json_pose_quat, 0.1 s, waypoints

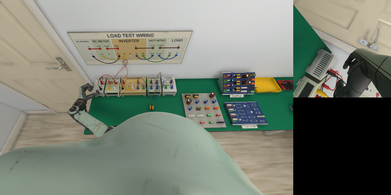R 477 542 109, 88 -40 -27, 40 92 -5, 25, tips 22 25 130, 22 87 131, 8 52 89, -13 48 79. Base. Head 15 61. Camera 93 18 884, 46 12 -88, 26 -97 0
{"arm": {"position": [0.477, 0.542, 0.109], "rotation": [0.589, 0.147, 0.782, -0.143], "gripper": 0.025, "thumb": [0.022, 0.025, 0.130], "index": [0.022, 0.087, 0.131], "middle": [0.008, 0.052, 0.089], "ring": [-0.013, 0.048, 0.079]}, "base": [0.000, 0.000, 0.000], "head": [0.263, 1.072]}

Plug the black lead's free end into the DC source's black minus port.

{"arm": {"position": [0.473, 0.526, 0.149], "rotation": [0.555, 0.126, 0.805, -0.168], "gripper": 0.029, "thumb": [0.022, 0.022, 0.129], "index": [0.022, 0.090, 0.130], "ring": [-0.014, 0.049, 0.080]}, "base": [0.000, 0.000, -0.001], "head": [0.265, 1.072]}
